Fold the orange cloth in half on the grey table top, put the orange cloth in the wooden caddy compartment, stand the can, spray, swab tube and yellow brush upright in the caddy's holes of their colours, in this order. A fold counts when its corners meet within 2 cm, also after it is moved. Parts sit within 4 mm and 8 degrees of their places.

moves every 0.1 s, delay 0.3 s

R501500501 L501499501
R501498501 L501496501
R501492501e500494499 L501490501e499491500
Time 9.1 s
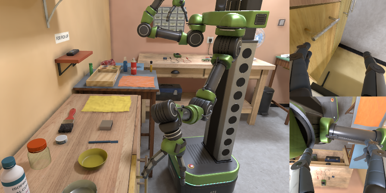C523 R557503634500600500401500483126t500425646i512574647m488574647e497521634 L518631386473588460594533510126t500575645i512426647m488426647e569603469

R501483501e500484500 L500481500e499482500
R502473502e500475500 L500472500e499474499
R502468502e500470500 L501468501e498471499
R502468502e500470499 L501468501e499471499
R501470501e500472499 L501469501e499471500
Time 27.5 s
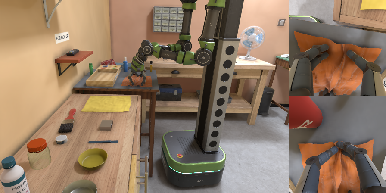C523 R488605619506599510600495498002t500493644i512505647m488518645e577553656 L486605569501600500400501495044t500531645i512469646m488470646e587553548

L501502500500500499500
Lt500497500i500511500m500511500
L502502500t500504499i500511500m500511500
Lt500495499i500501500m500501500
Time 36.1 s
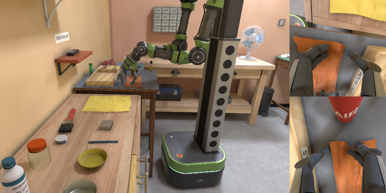C523 R470602617487595528599514499046t500468646i512531647m488531647e567552649 L469603565486599499401486494045t500532645i512469647m488469647e579552550

R498494501500500499500 L494493500
R501489501500500498500 L499490500500500498500
R503490500500500493500 L505490501501500493500
R505495501500500489500 L509495501501500488500
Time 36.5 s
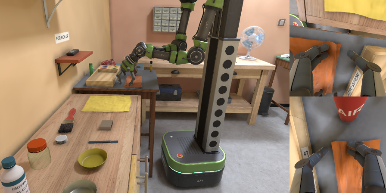C523 R469602617487595527599514499046t500468646i512531647m488531647e566552648 L466603565486599499401486494045t500532645i512469647m488469647e576552550

R505499501500500487500 L510499501501500487500
R505501501500500488500 L508502501500500489500
L506501501500500493500
hold
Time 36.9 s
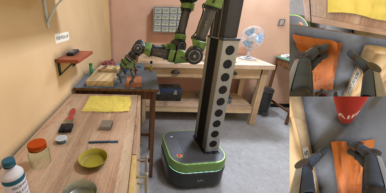C523 R470600617496596527600504499046t500468646i512531647m488531647e563551647 L468601565496600500400496494045t500532645i512469647m488469647e573551551

hold
hold
hold
hold
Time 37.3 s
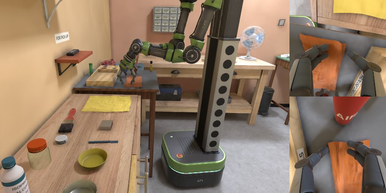C523 R471601618503596527600497499046t500468646i512531647m488531647e561551646 L469601566502600500400502494045t500532645i512469647m488469647e571550551

L500500500500500504500
L501500499500500508500
L502501499499500512500
L503501499499500513500
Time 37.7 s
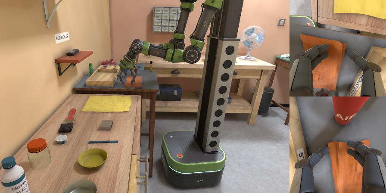C523 R471601618503596527600497499046t500468646i512531647m488531647e561551646 L469601565502600500400502494045t500532645i512469647m488469647e571551551

L502504500499500511500
L502506500
L501506500
L500503500
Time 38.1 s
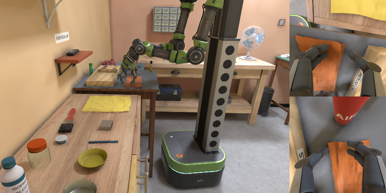C523 R471601618503596527600497499046t500468646i512531647m488531647e561551646 L469602565489599499401489494045t500532645i512469647m488469647e578552550

L498501500
L496500500
L494499500
L493499500
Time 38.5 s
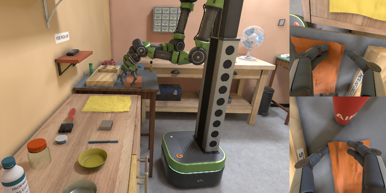C523 R471601618503596528600497499046t500468646i512531647m488531647e561551646 L469603565486599499401486494046t500532645i512469647m488469647e579552550

L493499500
L494499500
L497494500
L500490500500500499500i500500499
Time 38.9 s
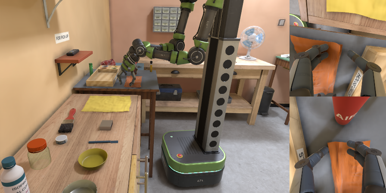C523 R471601618503596527600497499046t500468646i512531647m488531647e561551646 L467603565486599499401486494046t500532645i512469647m488469647e577552550

L505490501501500494500
L508494501501500489500
L510498501501500487500
L509500502501500488500i500500501
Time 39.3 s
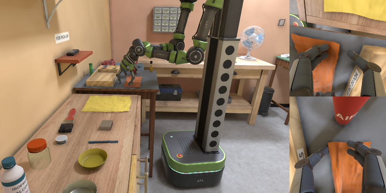C523 R471601618503596527600497499046t500468646i512531647m488531647e561551646 L466601565488599499401488494046t500532645i512469646m488469647e575551550

L506500501500500492500
hold
hold
hold
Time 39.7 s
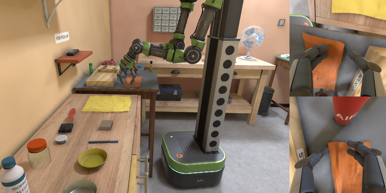C523 R471601618503596528600497499046t500468646i512531647m488531647e561551646 L469601566501600500400501494046t500532645i512469647m488469647e571551551

hold
R498500500500500504500t500497500i500503500m500503500 Lt500503501i500497500m500497500
R496500500500500507500
R493500500500500512500m500503500 Lt500503500
R493501500500500513500
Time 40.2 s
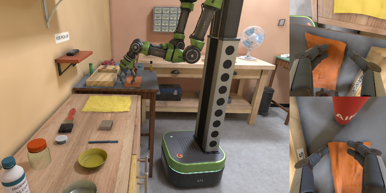C523 R471601618503596527600497499046t500468646i512531647m488531647e561551646 L469601565503600500400503493046t500532645i512469647m488469647e570550551

R494504499500500511500
R497506499500500507500
R499505499
R500503500
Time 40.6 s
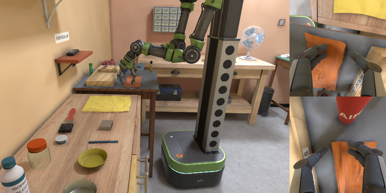C523 R468601618491596527600510499051t500465646i512533647m488533647e564551648 L469601565503600500400503493051t500535645i512466647m488466647e570550551

R498501500
R495500501
R493499501
R493499501
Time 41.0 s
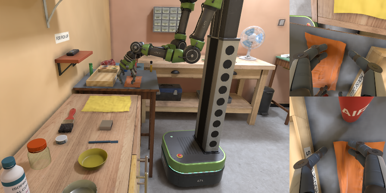C523 R467603617487595528599514499051t500465646i512533647m488534647e565552648 L469601565503600500400503493052t500535645i512466647m488466647e570550551

R496494500
R500490500500500498500
R508490500500500494500
R515495501500500488500
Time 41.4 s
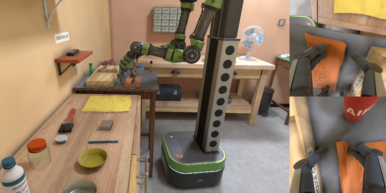C523 R465603618487595528599514499051t500465646i512533647m488534647e563551647 L469601565503600500400503493052t500535645i512466647m488466647e570550551

R517499500500500487500
R515500500500500488500
R510500500
R506500501500500496500
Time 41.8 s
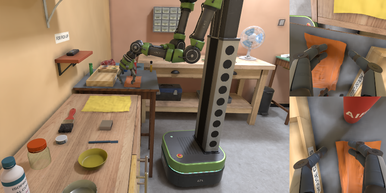C523 R467600618495596528600506499051t500465646i512534647m488534647e562551646 L469601565503600500400503493052t500535645i512466647m488466647e570550551

hold
hold
R501499500
hold
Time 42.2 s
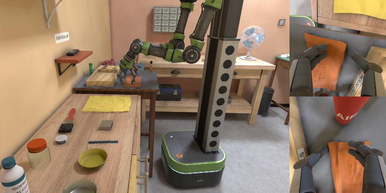C523 R471601618503596528600497499051t500465646i512534647m488534647e561551646 L469601565503600500400503493052t500535645i512466647m488466647e570550551

R497500500500500498500t500509500i500492500m500491500 L499501500500500499500t500492500i500509500m500508500
R491501500500500494500t500512500i500488500m500488500 L495502501500500496500t500488500i500512500m500512500
R487504500500500490500t500512500i500488500m500488500 L492504501501500494500t500488500i500512500m500512500
R487507500500500488500t500513500i500488500m500487500 L492506501501500493500t500488500i500513500m500512500
R491509500500500489500t500513500i500488500m500487500 L495509500501500493500t500488500i500513500m500512500
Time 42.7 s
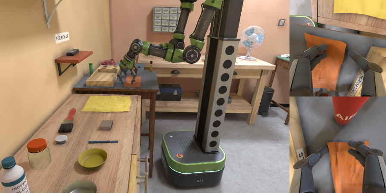C523 R470601618504596527600496499045t500469646i512531647m488531647e559550645 L469601566503600500400503493045t500532645i512470647m488469647e569550551

R497509500500500492500t500503499i500498499m500498499 L500509500t500496500i500502499m500502500
R503507500500500495500t500508497i500493498m500494498 L504507500500500497500t500495498i500505498m500505498
R505504500500500497500t500501500i500498500m500498500 L506504500500500498500t500497500i500504500m500504500
R507502500499500496500t500507498i500495499m500494499 L507503501500500497500t500496499i500504499m500504499
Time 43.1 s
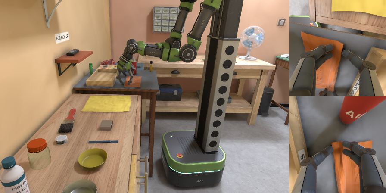C523 R466603618516595528599483499015t500484646i512516647m488516647e551548642 L466604566511599501401511494016t500517645i512484647m488483647e563548552

R506501500499500495500t500509497i500493498m500492498 L507502501500500496500t500491497i500507498m500507498
R506502500500500495500t500511496i500492497m500491497 L507502500500500496500t500485494i500511496m500511496
R505501500500500495500t500510496i500493497m500492497 L506502500500500496500i500510496m500510496
R505500500500500496500t500507497i500494498m500494498 L506500500500500497500i500508497
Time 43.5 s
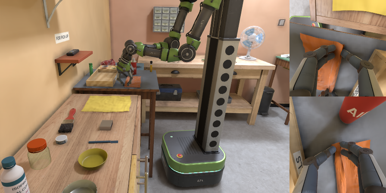C523 R468605617521594527598478499007t500488644i512513646m488513646e550547642 L468604566514599501401514494010t500514645i512488646m488487646e563548552

R506501500t500507497i500494498m500493497 L506501500t500492497i500508497m500506498
R506502500t500506498i500496499m500493498 L506502501t500493497
R505503500t500505498m500494498 L505503501
R504504500t500504499i500498500m500495499 Lt500494498i500507498m500505499
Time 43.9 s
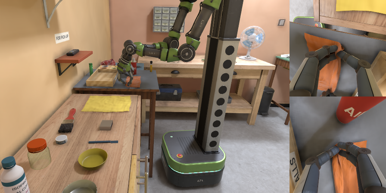C523 R469605617526593527596473499000t500495642i512507643m488509645e549547641 L470605566518598501402518494000t500506642i512492644m488493644e563548552

Rt500503499i500499500 Li500506498m500504499
Rt500502500i500500501m500496499 Lt500495498
Rt500501500m500497499 Lt500496499m500503499
Rt500500501i500501501m500498500 Lt500497499i500504499m500502499
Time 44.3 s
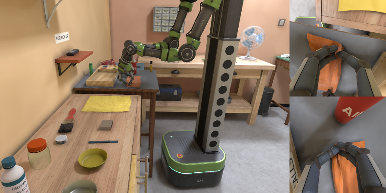C523 R470605617526593527596473499000t500495642i512506644m488508645e549547641 L471605566518598501402518494000t500506642i512492645m488493644e563548552

Rt500499501m500499500
Ri500501500 Lt500498500i500503500m500501500
Rt500498502i500502501m500499500 Lt500499500
Lt500497500i500504499m500502500
Rt500503499i500497499m500495498 Lt500492497i500508497m500506498
R503504500t500508496i500492496m500491496 Lt500490496i500509497m500508497
Rt500510496i500491496m500489496 L502503501i500510496
Rt500509496
R504503500m500490496 L502502501t500490495m500508497
R504502500 L502501500
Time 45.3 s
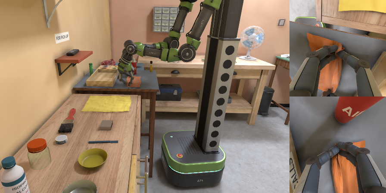C523 R470605617526593527596473499000t500495642i512506644m488508645e549547641 L470605566518598501402518494000t500506643i512493645m488493645e563548552

R504501500 L502500500
R503499500 L502498500
R502493500 L501492500
R500486501 L499486500
R498480501t500509496m500490496 L497481500
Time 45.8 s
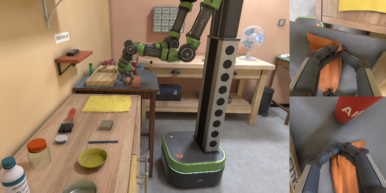C523 R470605617526592527596473499000t500495642i512504643m488508645e549547641 L471605566518598501402518494000t500506643i512493645m488494645e563548552

R496479501 L496480499
R497484501i500495498 L497486499
L499492500
hold
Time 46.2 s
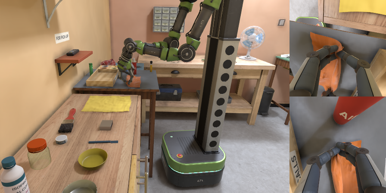C523 R470600617527593527596473499000t500497642i512504643m488508646e549547641 L470600566518598501402518494000t500506643i512493645m488494645e562548552

Rt500509496
L501499500
Ri500494498
R498495500m500489496 L498495500
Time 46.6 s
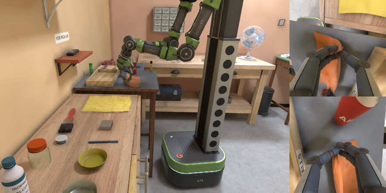C523 R469598617527592527596473499000t500497642i512504644m488508646e548547641 L469598566518598501402518494000t500506643i512493645m488494645e562548552

R493486501500500501500 L494486500
R484477503499501503500m500489495 L485476503500501502500
R472471507497502506500t500510495i500494497m500489495 L474468506500501505500
R461471512495504509500 L463468511500502509500
R452473515493505512500 L453471515500502513500
R448481518492507515500 L448480517499502516500
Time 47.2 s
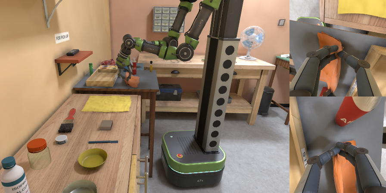C523 R466593618525593526597474499000t500497643i512504644m488507646e546545641 L466593566517598501402517494000t500506643i512493645m488494645e558546553

R446489518490508518500 L446488518499502518500
R448500517490508519500 L447498517499503519500
R450509515490508520500 L449508516500503520500
R455517512491507518500 L453516512500503518500
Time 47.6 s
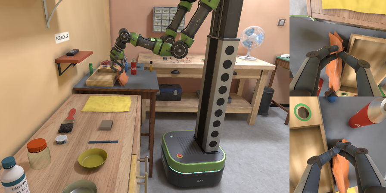C523 R450585622514597518599487494000t500497642i512504644m488507646e539543642 L450585571503600500400503496000t500506643i512493645m488494645e549542556

R459522508493506514500 L458522509500502515500
R463524504495504510500 L462524505500502511500
R467524501497502507500 L466525502500501508500
R472522501 L471523501
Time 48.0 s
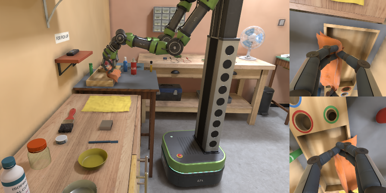C523 R432588627494600506599507485000t500497642i512504644m488507646e536542645 L433587576483599500401483499000t500506643i512493645m488494645e544539558

R476518501 L476519500
R483513500 L483512500
L491506499
hold
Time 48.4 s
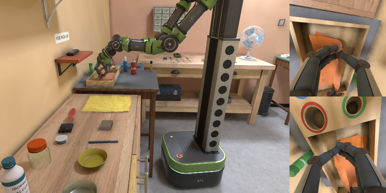C523 R421597628487599503598513482000t500497642i512504644m488507646e528537644 L421596577475597500403475500000t500506643i512493645m488494645e535533559

R501499500499500501500 L501500499500500501500
hold
R501499500
L501499500
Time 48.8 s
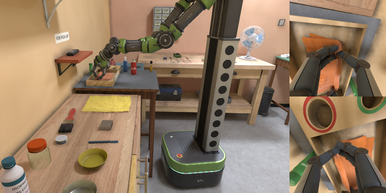C523 R417599628487599503598513482000t500497642i512504644m488507646e526536644 L417598577475597500403475500000t500506643i512493645m488494645e532530560

R504500500
R507500500
R510501499
R511501499
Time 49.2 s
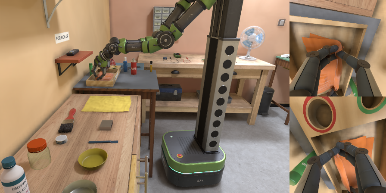C523 R417599628486599502597514482000t500497642i512504644m488507646e526536644 L417598577474597500403474500000t500506643i512493645m488494645e532530560

R511501499
R509501500
hold
R504500500
